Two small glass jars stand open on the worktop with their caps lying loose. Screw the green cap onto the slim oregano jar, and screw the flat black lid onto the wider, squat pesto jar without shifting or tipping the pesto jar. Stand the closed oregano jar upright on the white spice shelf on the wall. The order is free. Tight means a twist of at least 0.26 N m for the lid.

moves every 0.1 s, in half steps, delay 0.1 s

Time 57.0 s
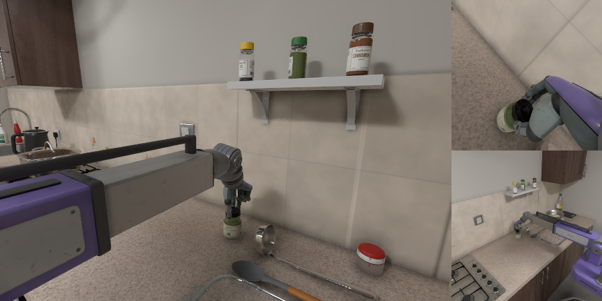C513 R506588415500600500551500586042t516517622i524573623m506573623r492529564l483531557e481538369

R501512496500600500500
R501510496500602500500
R501510496498602499500
R499512498498602499500
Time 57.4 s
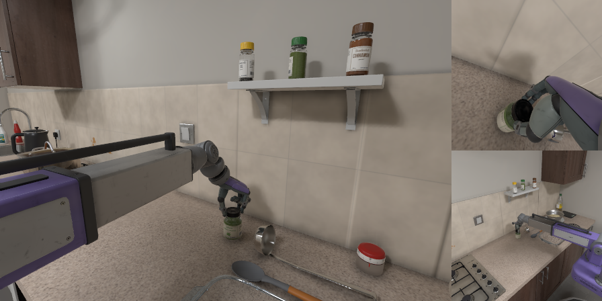C513 R507588415499600501594500535042t516517622i524573623m506573623r492529564l483531557e470538381

R499512498498602499500
R499510498498602499500
R499510498498596499500
R499512498498584501500
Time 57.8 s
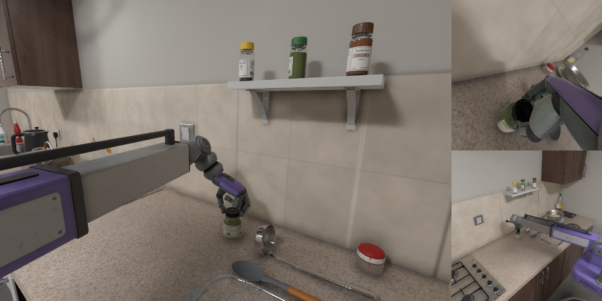C513 R507588414500600501595500468042t516517622i524573623m506573623r492529564l483531557e470538398

R499512498498562501500
R501510498498534501500
hold
hold
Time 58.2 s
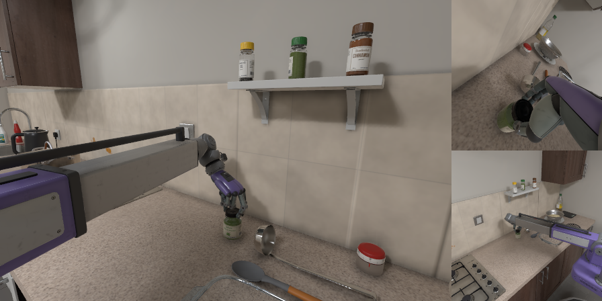C513 R507588414501600500578500437042t516516622i524573623m506573623r492529564l483531557e473538405

R501500498499498502500t502531491i498484497m500484495
R500500500499494502500t500511498i499494499m500494498r500500499
Rt500499500i500501500m500501500r500500501l501500500
R499500498500496500500r499500500l499500500
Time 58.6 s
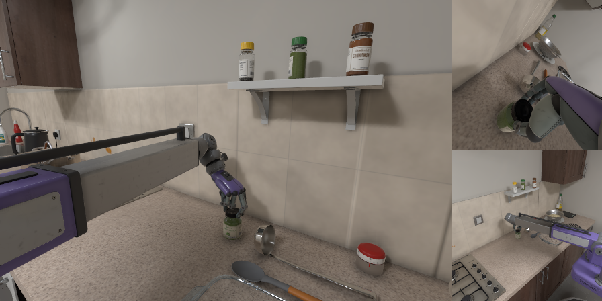C513 R507588414500600500579500439043t516516622i524574623m506574623r492529564l483531557e472538405

Rt500499500r500500499l499500500
R501498498500498500500t500499500i499500500m500500499r500500499l500500501
R501484498499490502500t500497500i500502500m500502500l501500500
R501470498502482501500t499495499i500506500m500507500r500500503l501500502
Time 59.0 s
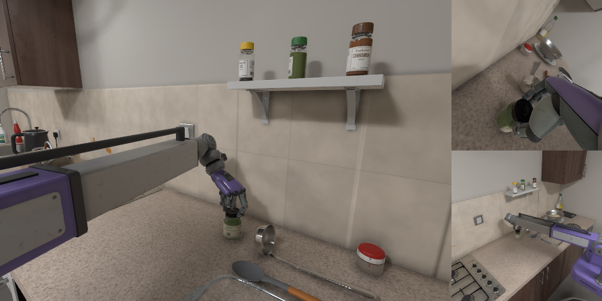C513 R507588414500600499580500440047t516514622i524576623m506576622r492529564l482531557e472537404

R499472496502486501500i500508500m500509500r499501506l500500508
Rt499499500i499505500m500506500l500500506
R501496498500498500500t499502500m500501500l500501509
Rr500501503l500501506
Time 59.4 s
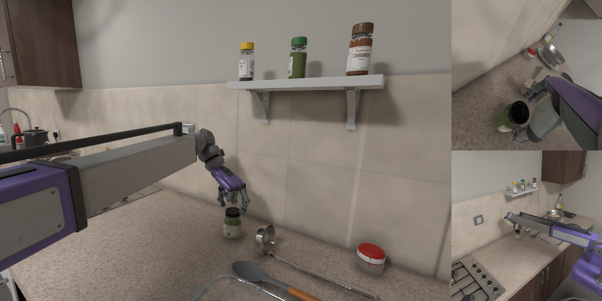C513 R506584414499600500585501447059t515510622i524583623m506584623r492530571l482531562e471534403

Rt500502500r500501503
R501498496500488500500t500502500i500497500m500497500r500501506l500501506
R501498496501462498500t500505500i500494500m500494500l500501504
R501498496501436498500t500508500i500491500m500495500l500501503
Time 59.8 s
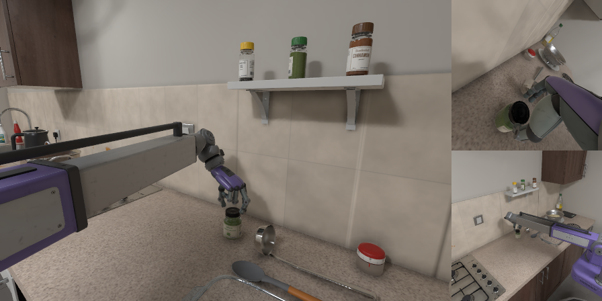C513 R507584414499600500588500452054t515513622i523582623m506581623r492531577l482531569e470535400

R499496496500418500500t500509500i500496500m500495500
R501496496500408500500i500496500m500495500
R501496496502404501500t500499500i500497500
R501498496502404501500t500498500
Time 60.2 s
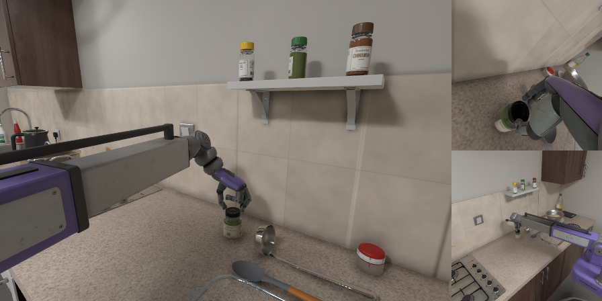C513 R507584414500600499600500506038t515521622i523575623m506575623r492531579l482532570e469534384

R501498498502404501500t500501500
R501498498502402501500i500498500m500499500r500500499
R501496498502402501500t501508498i500496499m500496499r500499497l501500498
R501496496504402501500t500501500i500501500m501500500r500500499l501500500
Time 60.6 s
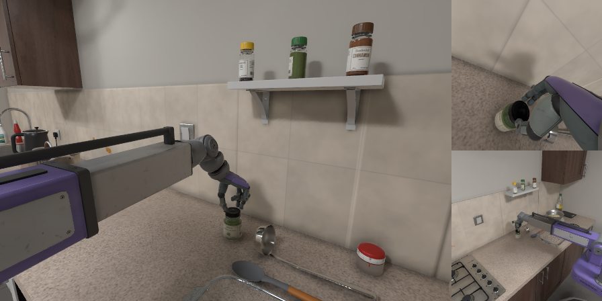C513 R506584414500600499576501565036t515522622i523572623m506573623r492531578l482532570e477534371

R503496497504402501500i500502500m500501500l500500501
R503498497502404501500
R502498499501404502500
R501498498501408502500
